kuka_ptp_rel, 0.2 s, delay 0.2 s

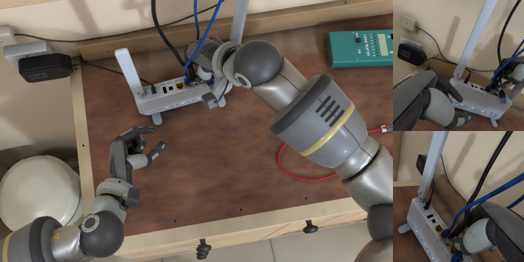R joints 88 46 -63 89 75 -62 12, 714 -171 109, -5 14 -99, 88 47 3, 0, tips 12 33 104, 13 48 106, 5 38 52, -9 36 47, -18 35 43. L joints 66 27 -72 118 -6 -65 139, 613 -79 93, 40 -81 -42, -89 -45 0, 10, tips 12 -24 105, 13 -55 106, 5 -36 62, -8 -34 55, -18 -32 50. Torso joints 194. Camera 366 -114 916, 29 -5 -96, -17 -99 0

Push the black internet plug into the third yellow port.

R: PTP_REL {A1 -0.15, A2 0.09, A3 -0.01, A4 0.15, A5 -0.08, A6 0.12, A7 0.06}
